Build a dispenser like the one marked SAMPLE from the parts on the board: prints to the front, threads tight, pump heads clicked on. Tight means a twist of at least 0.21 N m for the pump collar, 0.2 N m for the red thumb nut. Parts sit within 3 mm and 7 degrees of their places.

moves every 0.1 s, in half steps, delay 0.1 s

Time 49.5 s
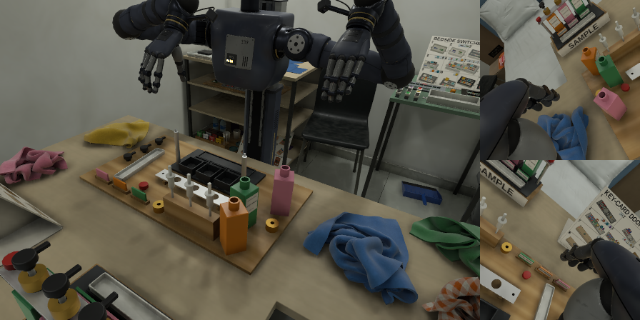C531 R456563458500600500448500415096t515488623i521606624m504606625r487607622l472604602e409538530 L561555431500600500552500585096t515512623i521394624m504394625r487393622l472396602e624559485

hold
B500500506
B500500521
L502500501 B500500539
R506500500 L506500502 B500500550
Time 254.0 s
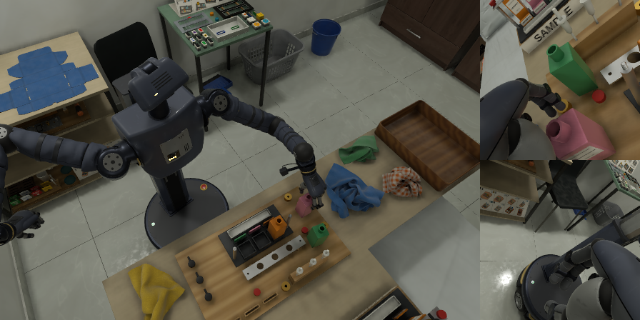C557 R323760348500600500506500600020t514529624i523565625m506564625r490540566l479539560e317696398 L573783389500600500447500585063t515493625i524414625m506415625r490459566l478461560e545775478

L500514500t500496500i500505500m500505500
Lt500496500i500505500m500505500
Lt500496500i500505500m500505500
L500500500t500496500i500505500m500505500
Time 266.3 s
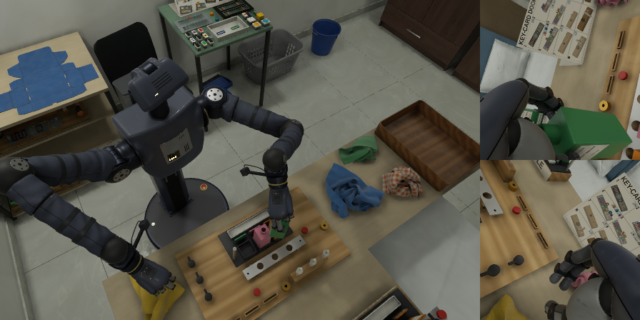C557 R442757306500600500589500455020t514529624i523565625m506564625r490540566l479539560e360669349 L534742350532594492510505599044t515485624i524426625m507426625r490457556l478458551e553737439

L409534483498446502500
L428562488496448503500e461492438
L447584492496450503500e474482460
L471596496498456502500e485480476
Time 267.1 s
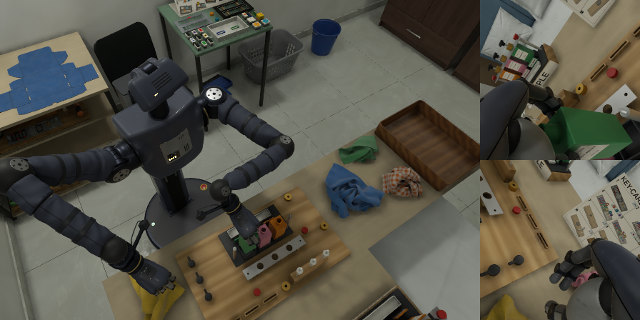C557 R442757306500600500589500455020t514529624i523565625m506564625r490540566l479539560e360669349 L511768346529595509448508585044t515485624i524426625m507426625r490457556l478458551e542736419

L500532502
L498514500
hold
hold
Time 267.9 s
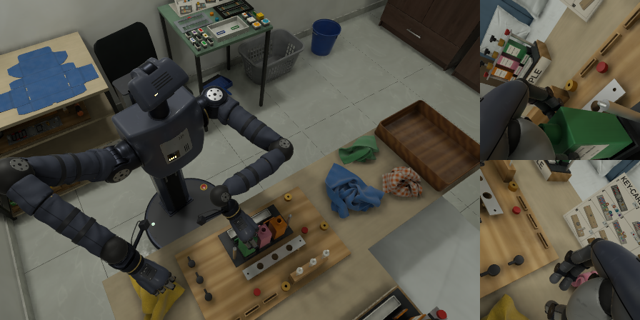C557 R442757306500600500589500455020t514529624i523565625m506564625r490540566l479539560e360669349 L511777347529595508449509585044t515485624i524426625m507426625r490457556l478458551e542741420

L503504514
L502506508502500500500
L500510498506500499500
L498516490510500498500
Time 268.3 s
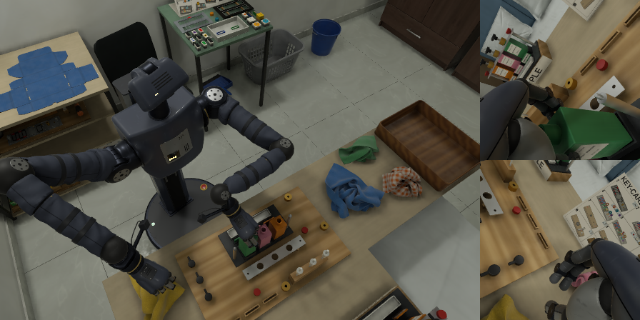C557 R442757306500600500589500455020t514529624i523565625m506564625r490540566l479539560e360669349 L511779348530595507449510585044t516485624i523426625m506426625r490457556l478458551e543742422

L495522487514500497500
L495524485514500497500
L495522485512500498500
L498514490508500498500
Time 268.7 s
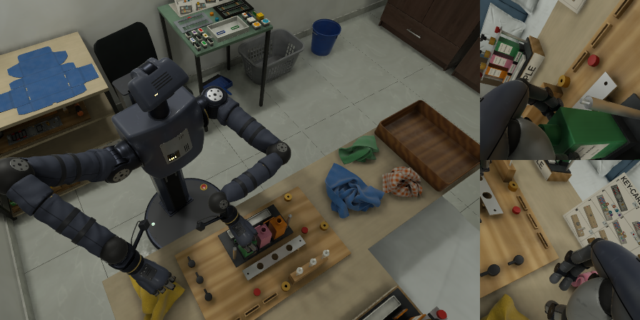C557 R442757306500600500589500455020t514529624i523565625m506564625r490540566l479539560e360669349 L510783345532594515449503586044t515485624i523426625m506426625r490457556l478458551e540743418

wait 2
Lt503469492i499516496m500516495
L500500500t501489499i500505499m500505499
L500498500t500501500i500499500m500499500
L500496500t500502500i500498500m500498500
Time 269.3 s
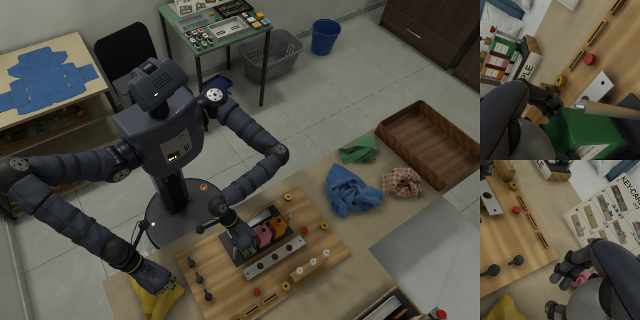C557 R442757306500600500589500455020t514529624i523565625m506564625r490540566l479539560e360669349 L510784345532593518449501586045t515486625i523425625m506426626r490457556l478458551e538743416

L500494500t500502500i500497500m500497500
L500492502t500503500i500496500m500496500
L500486502t500509500i500489500m500489500r500500503l500502504
L502480502t500507500r500501504l500501503
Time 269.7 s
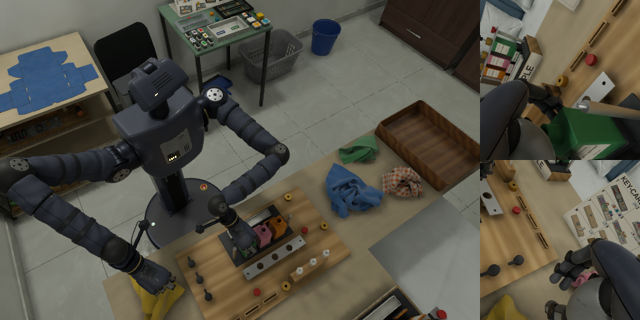C557 R442757306500600500589500455020t514529624i523565625m506564625r490540566l479539560e360669349 L510783345532593517449501586054t515490625i523421626m506421626r490457556l478458551e538742416

L513464502497500505500t500504500r500502507l501502505e512478510
L527450505494500509500t499500500l500500503e525474526
L558444513491500516500t500499500r500499503l500500503e543482553
L585450520488500523500r500500502l500500502e554492577
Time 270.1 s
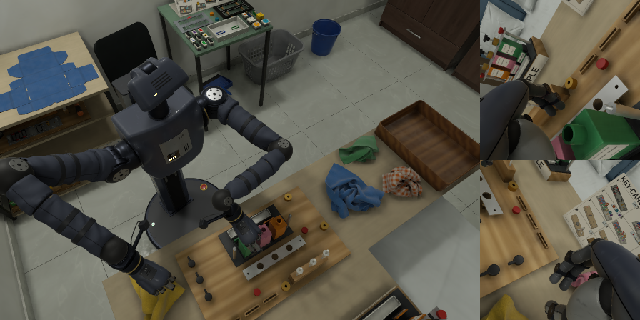C557 R442757306500600500589500455020t514529624i523565625m506564625r490540566l479539560e360668349 L514775345528595515449502586067t515495625i523413626m506413626r490459563l478460556e541738418

L604464522486500523500t500499500e554496589
L609478523486500523500l501500501
L611492523486500523500r500501501l501500501
L610500521486500523500
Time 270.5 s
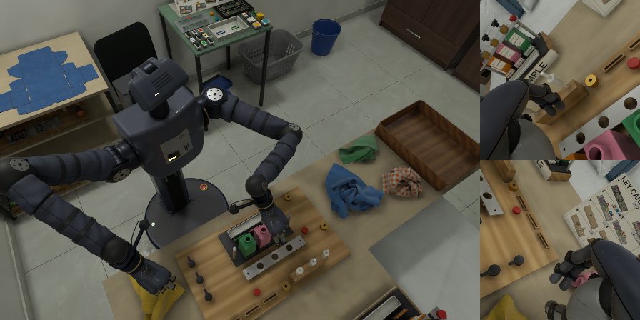C557 R442757306500600500589500455020t514529624i523565625m506564625r490540566l479539560e360669349 L535768350511599505449501586067t515494625i523413626m506413626r490459565l479460558e552738436

L608512521486500523500l500501501
L606520522486500523500r500500501
L594528520488500521500
L575532516491500518500
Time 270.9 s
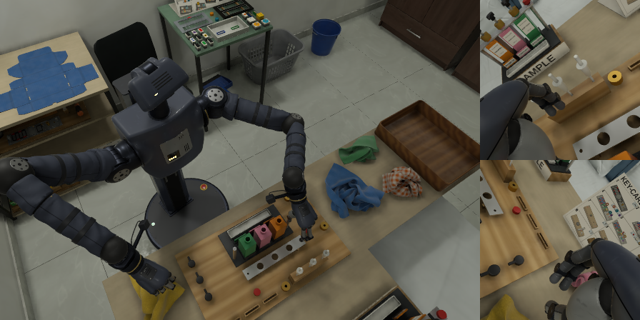C557 R442757306500600500589500455020t514529624i523565625m506564625r490540566l479539560e360669349 L555770353496600497449500586067t515494625i523412626m506413626r490460566l479461559e557742453

L547532511492500512500
L525526505495498507500
L511516502
hold
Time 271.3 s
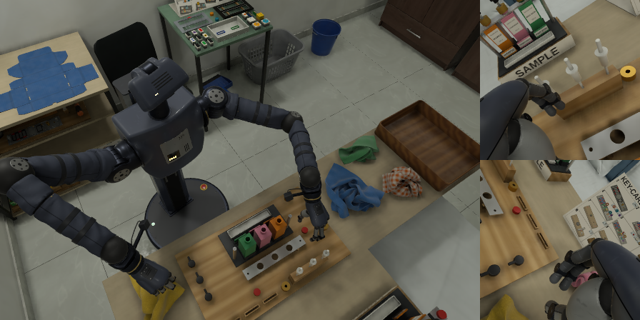C557 R442757306500600500589500455020t514529624i523565625m506564625r490540566l479539560e360669349 L566777355485599492448500586067t515494625i523412626m506413626r490460566l479461560e557746459

L500500500498500500500
Le503492504
L500500502500500500500
hold
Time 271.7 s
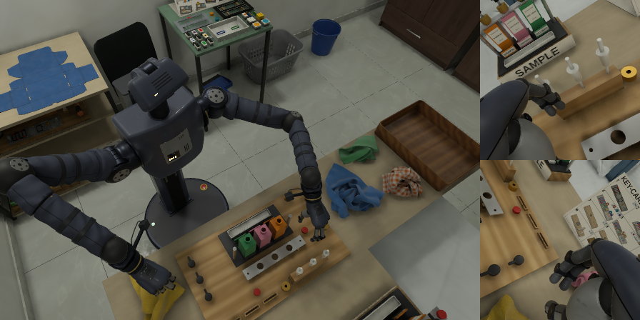C557 R442757306500600500589500455020t514529624i523565625m506564625r490540566l479539560e360669349 L567777355485598491448500586067t515494625i523412626m506413626r490460566l479461560e557746460

hold
Lt500502500i499497500m500505498
Lt500507500i497491500m499520490
Lt500513499i494486499m499538470
Lt500515498i494486498m500535456
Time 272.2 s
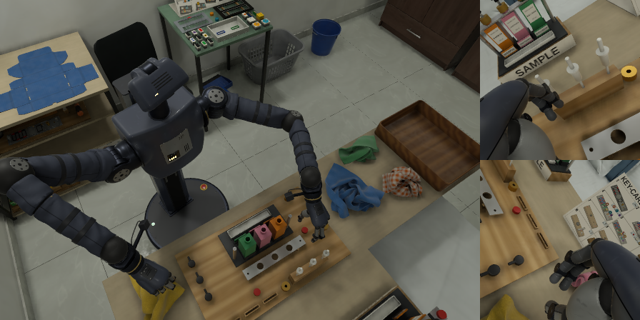C557 R442757306500600500589500455020t514529624i523565625m506564625r490540566l479539560e360669349 L567777355485599491448500586067t515499625i521406626m505428618r490460566l479461560e558746460

Lt500511498i495492498m501519463
Lt500506499
Li499499500
Lm500500498
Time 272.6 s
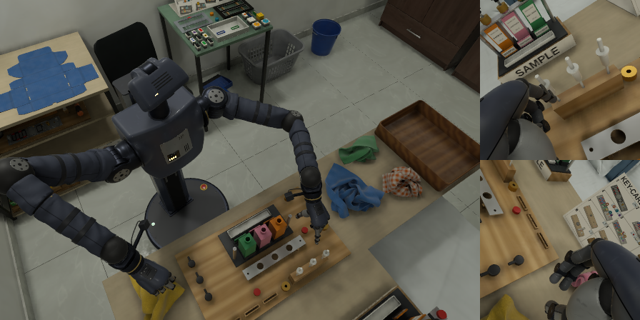C557 R442757306500600500589500455020t514529624i523565625m506564625r490540566l479539560e360669349 L567777355485599491448500586072t515512623i515395624m506456576r490460566l479461560e558746460

hold
hold
R498500498
R493498497500502500500
R486498493502506498500e480510500
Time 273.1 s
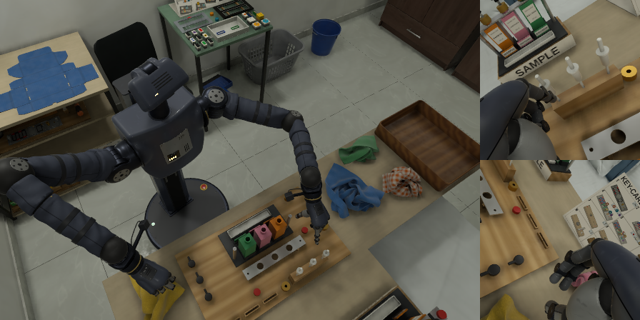C557 R442757306500600500589500455020t514529624i523565625m506564625r490540566l479539560e359669349 L567777355485599491448500586072t515512623i515394624m506456574r490460566l479461560e558746460

R480496490503508495500e467520498
R473498487505512495500e457528498
R466500484507514495500e451536500
R464504483509516492500e447546498
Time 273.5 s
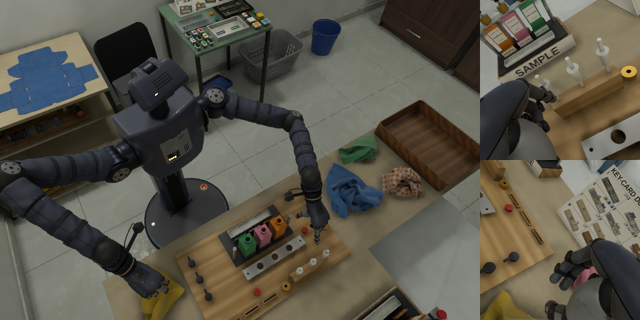C557 R437756304503600503586498448020t514529624i523565625m506564625r490540566l479539560e353673349 L567777355485599491449500586072t515512623i515394624m506456574r490460566l479461560e558745460

R464506481511516492500e442556497
R464512483511518492500e442568493
R466520484513518491500e443578491
R475528485515518491500e449588488
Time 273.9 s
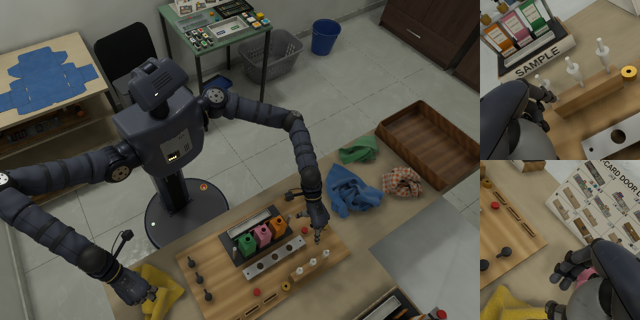C557 R430758300511599509578497438020t514529624i523565625m506564625r490540566l479539560e341685348 L567777355485599491449500586072t515512623i515394624m506456574r490460566l479461560e558746460

R483534487516518491500e458598484
R496540491516518491500e469606480
R511542494517516493500e484608473
R526544497515514493500e500614467
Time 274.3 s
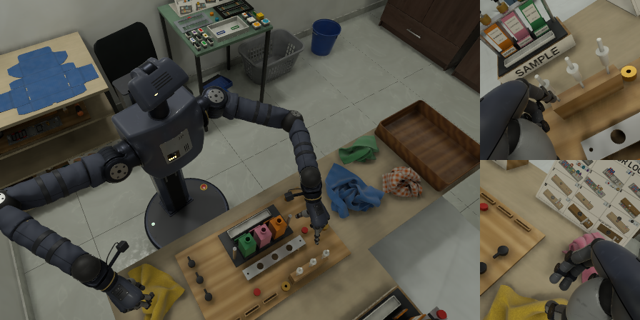C557 R428766298520596519569500428020t514529624i523565625m506564625r490540566l479539560e332705345 L567777355485599491449500586072t515512623i515394624m506456574r490460566l479461560e558746460

R543544502513512493500e515614460
R560540504513510495500e532612457 L500500500
R573532508512508498500e552602453
R584524512508508498500e562592455
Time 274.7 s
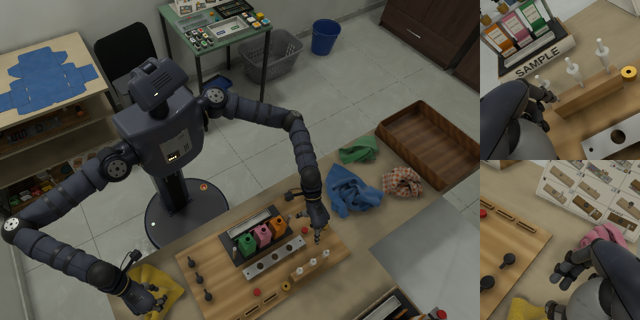C557 R438774299526592528563505423020t514529624i523565625m506564625r490540566l479539560e334729337 L567777355485599491448500586072t515512623i515394624m506456574r490460566l479461560e558745460

R595514514504506497500e577578454
R599504517502506498500e585566457
R600494521500506500500e593548457 L500500500
R598486523498506502500e596536461
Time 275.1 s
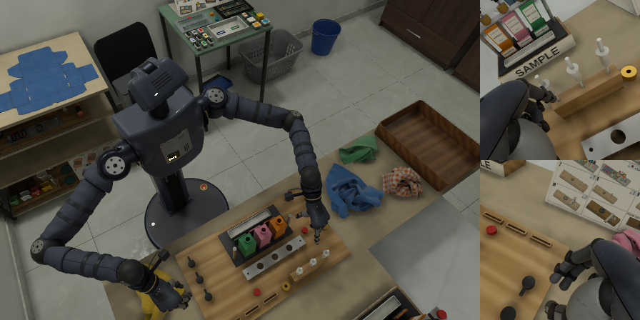C557 R456777301529591529560507420020t514529624i523565625m506564625r490540566l479539560e350747327 L567777355485599491448500586072t515512623i515394624m506456574r490460566l479461560e558745460

R593480524496506501500e593520465
R587474526496506501500e592512471
R578470525494506501500e587504477
R568470525492506502500e582496482
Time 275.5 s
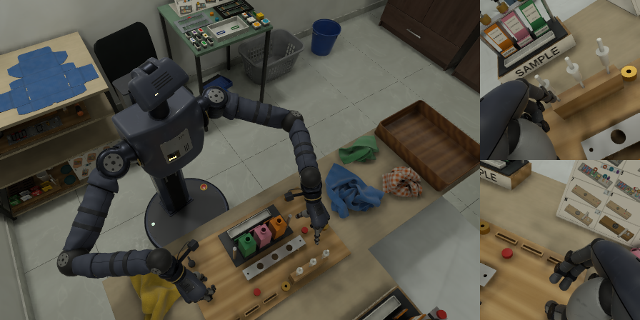C557 R478772307529592526556506417020t514529624i523565625m506564625r490540566l479539560e371752320 L567777355485599491448500586072t515512623i515394624m506456574r490460566l479461560e558746460

R558472525492506502500e569492486
R549474521492506500500e559490490
R538476517494504499500e546490493
R527482513496502499500e538492497
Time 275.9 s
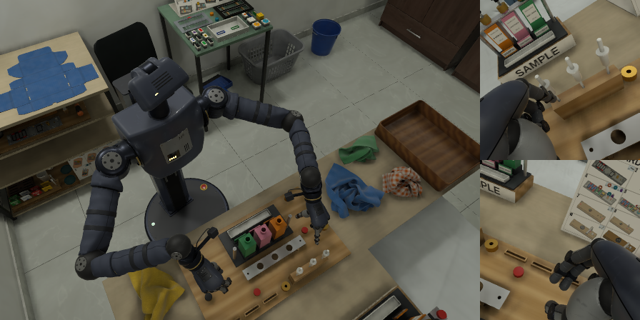C557 R490767311529594519552501415020t514529624i523565625m506564625r490540566l479539560e386751316 L567777355485599491448500586072t515512623i515394624m506456574r490460566l479461560e557745460

R518488509498502500500e524494497
R507496505498502500500
hold
hold
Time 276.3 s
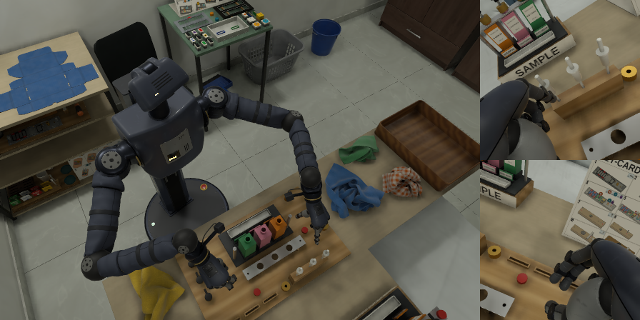C557 R493764313529594518551500414020t514529624i523565625m506564625r490540566l479539560e391749316 L567777355485599491448500586072t515512623i515394624m506456574r490460566l479461560e558746460

hold
Rt500498501i500502501
Rt500489502i499513502m500492494
Rt500475502i497528502m499480474
Rt501466499i496532499m500480458
